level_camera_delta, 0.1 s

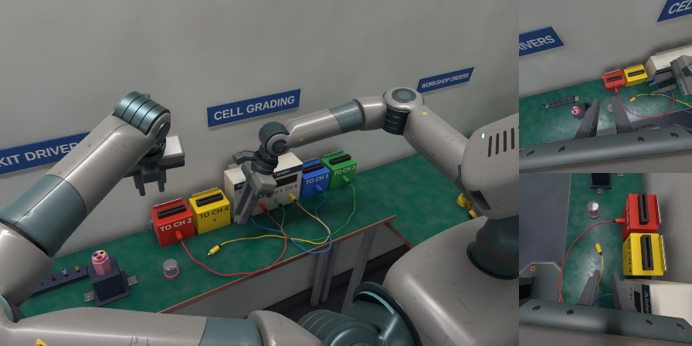R -34 731 752, -34 93 -13, -34 1 94, 29. L -220 508 605, -18 88 44, 93 1 37, 29. Camera 820, 2 61 79, 100 -3 0

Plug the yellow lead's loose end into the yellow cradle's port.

R480500486501474498500 L500500500
